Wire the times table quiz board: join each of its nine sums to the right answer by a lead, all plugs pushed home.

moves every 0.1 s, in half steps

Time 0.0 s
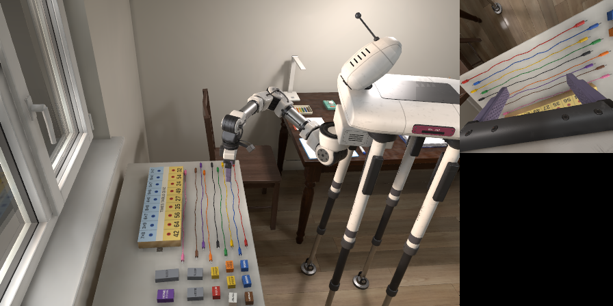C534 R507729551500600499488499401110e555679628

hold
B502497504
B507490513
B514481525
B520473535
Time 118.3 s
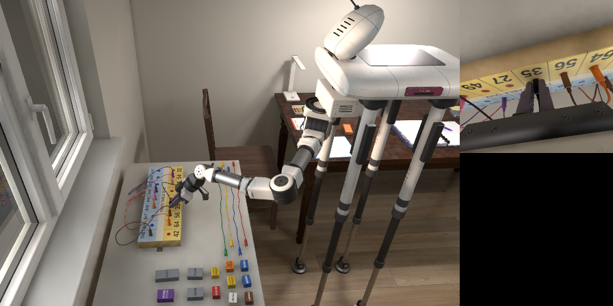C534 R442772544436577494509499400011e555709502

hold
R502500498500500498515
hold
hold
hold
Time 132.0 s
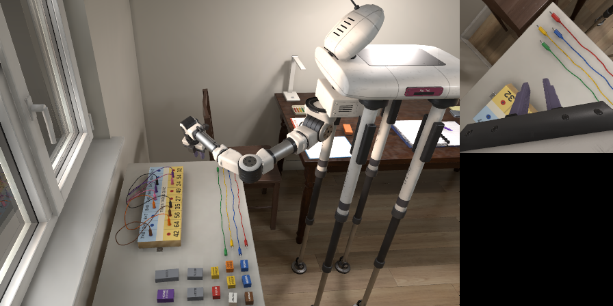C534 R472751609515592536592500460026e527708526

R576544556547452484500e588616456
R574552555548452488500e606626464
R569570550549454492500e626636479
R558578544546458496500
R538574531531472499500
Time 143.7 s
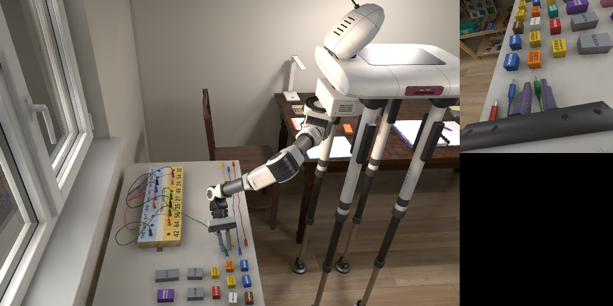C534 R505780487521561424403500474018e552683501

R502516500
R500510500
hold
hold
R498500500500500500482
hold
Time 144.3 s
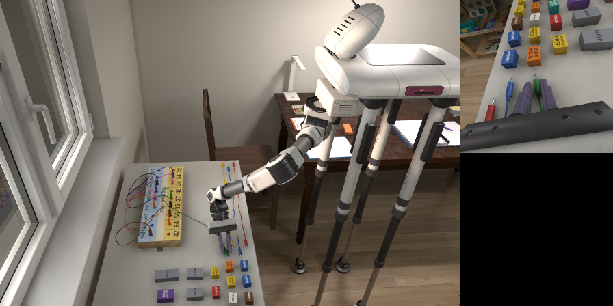C534 R505782488520561424403500474018e551685501

hold
hold
hold
hold
hold
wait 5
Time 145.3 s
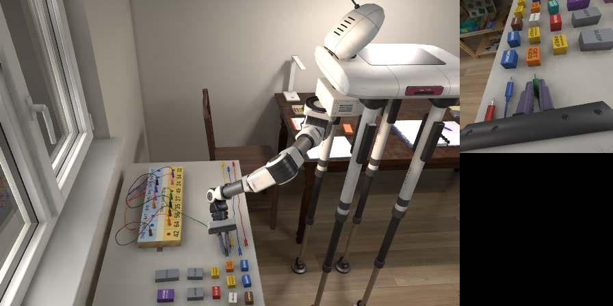C534 R505782487521561424403500474011e551685501

R493468505
R484432509502498500500
R472398516506494501500e503432505
R464382523510488502500
R457374527514484503500
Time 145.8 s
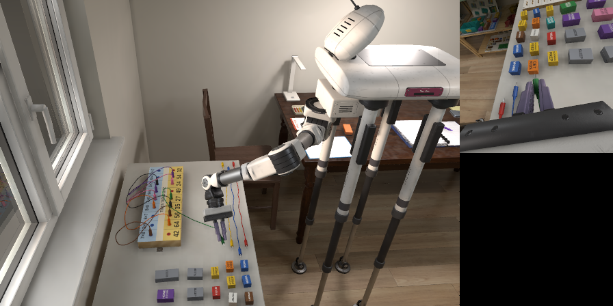C534 R500763491523565427405500470011e552673501

R455372529515482505500
R450376530515480505500e496442518
R446378533517478506500e487448524
R441380536519478508500e480458526
R436382537518476510500e475466531
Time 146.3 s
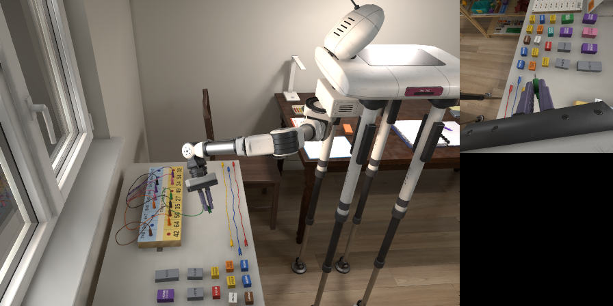C534 R486731499530577443412500453011e550659506

R431384536520474513500e465472537
R426388537521472515500e457476544
R420390537523470517500
R417394541522468519500
R424400549525462526500
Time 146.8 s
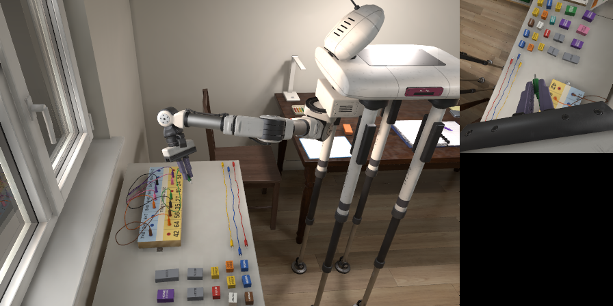C534 R467701509530590468427500432011e538654518

R432406557528458533500
R440424556527454537500e482480533
R441448552526452541500
R429480542523450544500
R412510527521452546500
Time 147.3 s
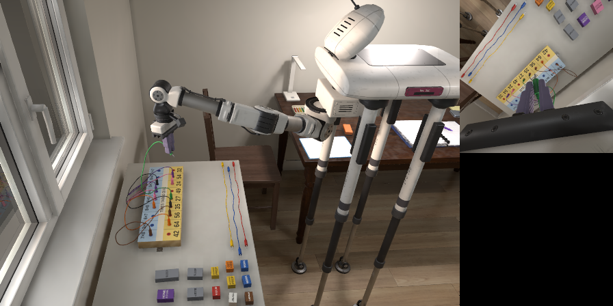C534 R450684523503600498461500408011e534651525

R397540512516456547500e497530485
R391564500510458545500e496538483
R396584487507462543500e497550477
R408598482503468540500e500558471
R431616480502472537500e515562458
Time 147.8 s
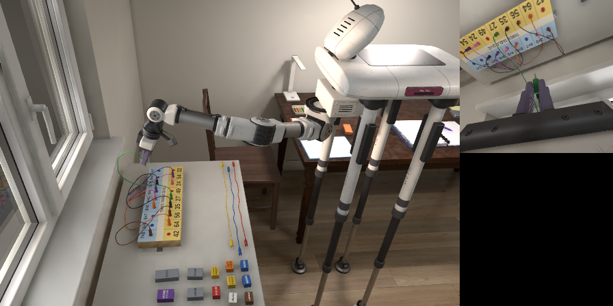C534 R426698522469595502493500400011e532662521

R455628482500476537500e526562446
R481636484499484533500e540564441
R503640486498494528500e546566443
R519642490499500524500e549566447
R529640490500500518500e542564458
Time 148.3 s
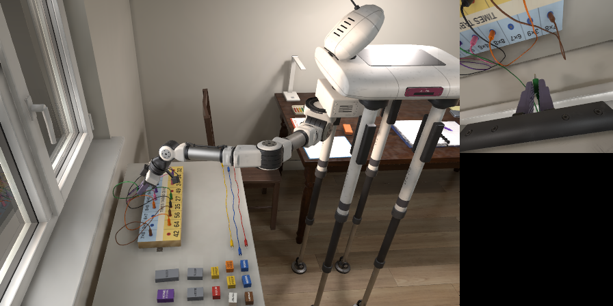C534 R419735518442581495509500400011e541678508

R535636489500500510500e534564469
R537628490e525560481
R532602493
R526574495
R515540497
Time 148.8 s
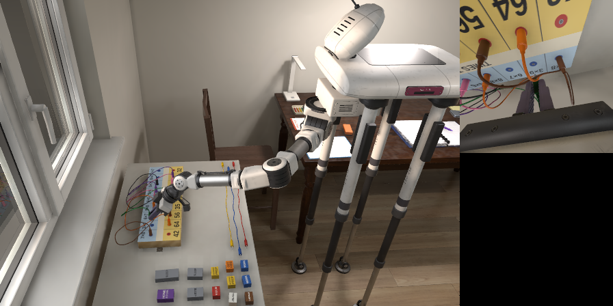C534 R427764515438579495509500400011e548692503

R506514499
R502502500
hold
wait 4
R498504500
R498508500500500502500
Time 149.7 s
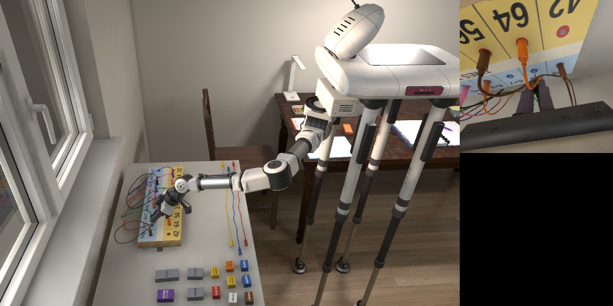C534 R428766515439579494509500400011e548694503

R500512502
R500512502
R500512500
R500512500
R500512500
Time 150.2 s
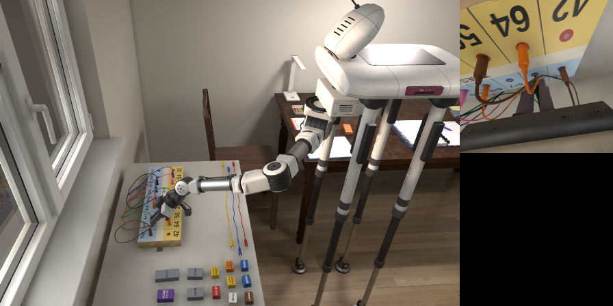C534 R427769515438578494509500400011e548696503

R502514500500500500500
R502518500
R502522500
R502520500
R502524500e495504503
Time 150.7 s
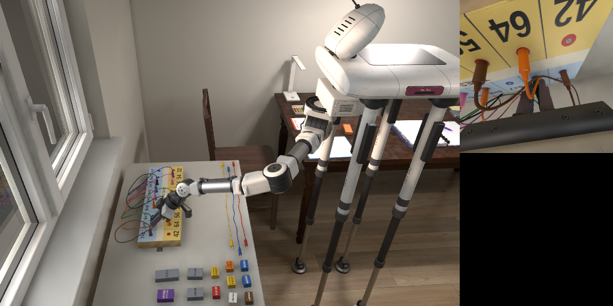C534 R427770515436577494509500400011e548698504

hold
R502516500501500496500
R502506500
R502500500
R502498500
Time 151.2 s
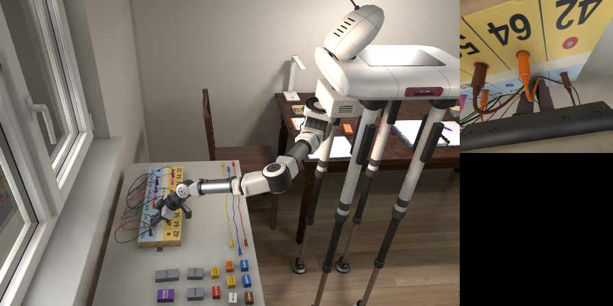C534 R427771515437577495509500400011e548697504

hold
hold
R502498500500500498515
hold
hold
hold
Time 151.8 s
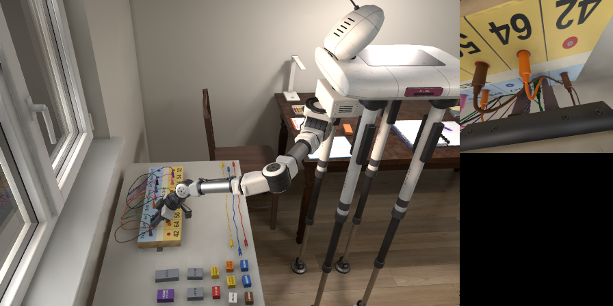C534 R427771515438578495509500400026e548697504

hold
hold
hold
hold
hold
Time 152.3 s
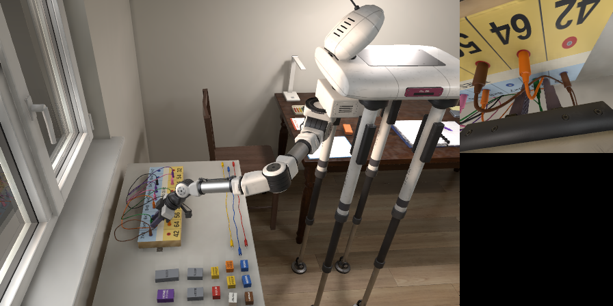C534 R427771515438578495509500400026e548697504

R520474502
R543446510500498498500
R562426526502482482500e520430482
R572428547506464464500
R573438569510454453500
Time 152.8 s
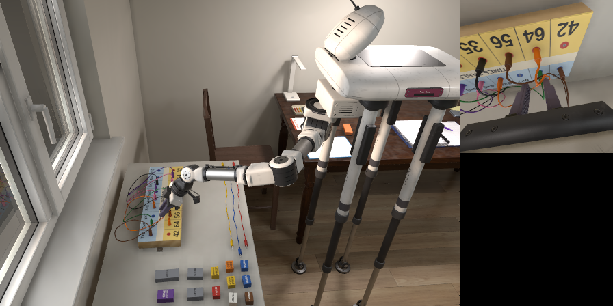C534 R439758521448585489521501402026e552685501

R572452582515452450500e456440533
R573464596519452451500e448458540
R573472606523450452500e452476539
R572484618528450455500e457494536
R571488624530452458500e465506529
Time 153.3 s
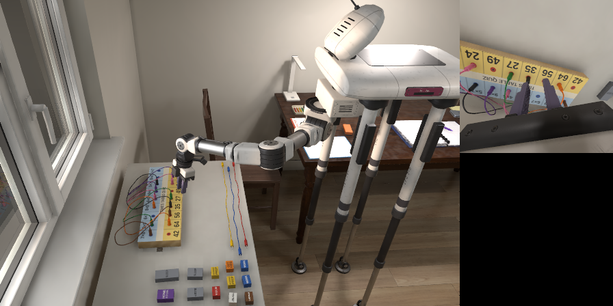C534 R457749546491599494561501421026e541675509

R572494629533454462500e473518521
R569500632534456467500e486530509
R568508634535456471500e491542504
R565512633537458473500e496548501
R563518631538460478500
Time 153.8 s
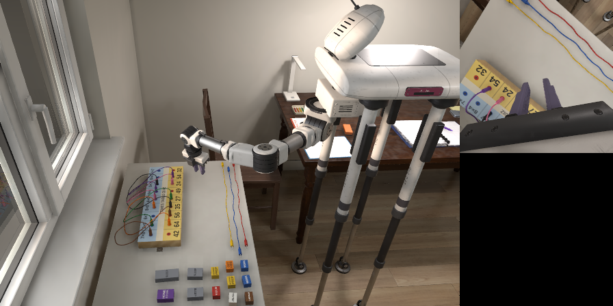C534 R473749577513597522585500448026e537683512

R561522630539462482500
R561526630538462484500e514566491
R559532630538462488500e515570495
R558540628537462490500e517574498
R556550625539464492500e518584504
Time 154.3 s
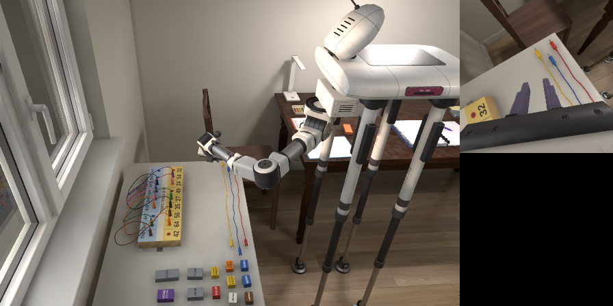C534 R489758613510580559598500483026e540700510

R550560616538464496500
R543568602535466498500
R531568572527476500500
R519560543516486500500
R508538518508492500500e509528506
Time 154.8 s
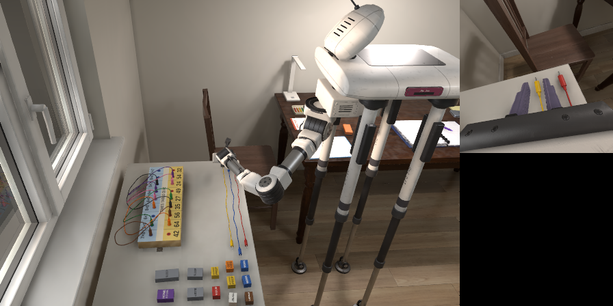C534 R498774636495563578600500506026e545720513

Re502506500
hold
hold
R497512505500500500492
R493522511500498500500
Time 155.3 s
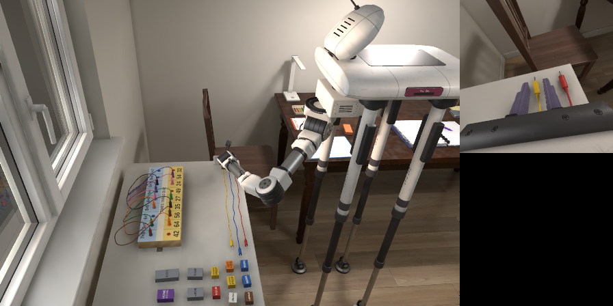C534 R498777637494562579600500508026e545722514

R493526513
R494526509500498500500
R497522503
R500516502
R498508500
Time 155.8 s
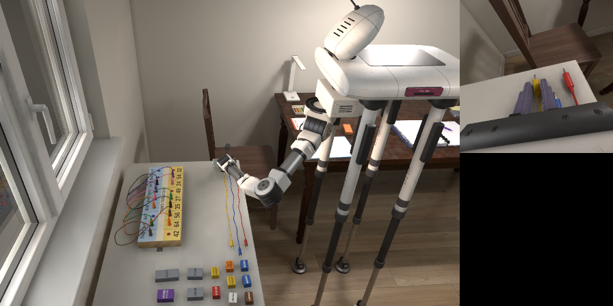C534 R497783638493561579600500509018e545725517

hold
R500500500
R500500500500498500482
hold
R500500500
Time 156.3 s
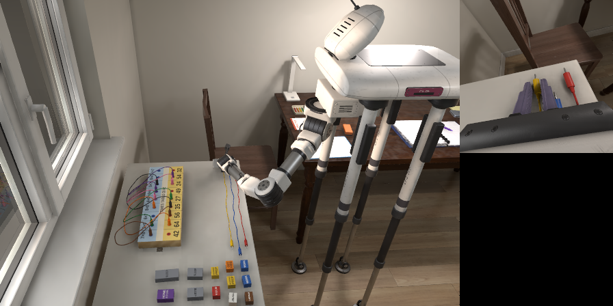C534 R497783638492561579599500510018e545726517

hold
hold
hold
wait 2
R495470495498504502500
R487440485492508500500e477450491
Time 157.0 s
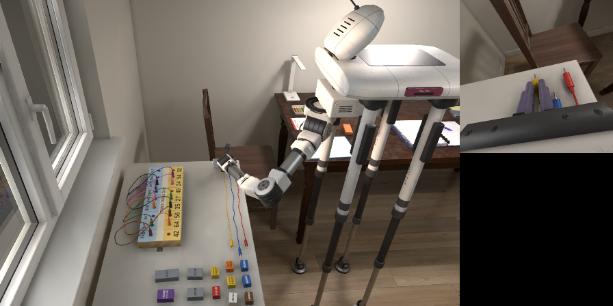C534 R496781638493562578600500509011e544725516

R469422466477522501500
R452418450465536500500
R438424439456544503500
R433436434454546506500
R431450431454548512500e439404552
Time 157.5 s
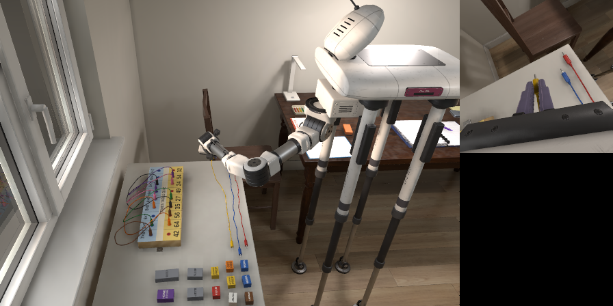C534 R484761625511583555598500479011e530701521

R430458429456548515500e449408552
R430466427455548519500
R432472428456548523500
R432480429459548528500
R434486428462546531500e488444526
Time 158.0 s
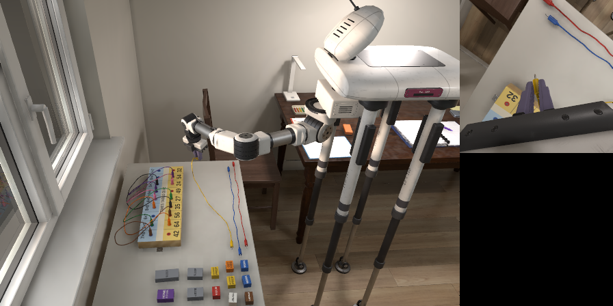C534 R467752606510598514580500440011e520682532

R436492428466546533500
R438496427467548536500
R442504428471548539500
R442508428474546541500
R448518431480546543500e530486458
